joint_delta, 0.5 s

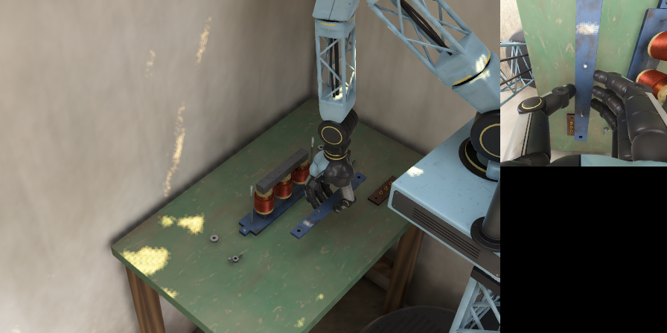R joints -22 45 1 142 4 -7 14, 403 140 923, 0 0 -100, 100 7 0, 26, tips 0 -26 175, 30 24 178, 0 24 178, -30 24 178. Torso joints 699. Camera -345 1143 2269, 52 -49 -70, -69 -72 -1

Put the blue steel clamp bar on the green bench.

R487640505487487374528485t500519493i500490497m500489497r500488496 T501
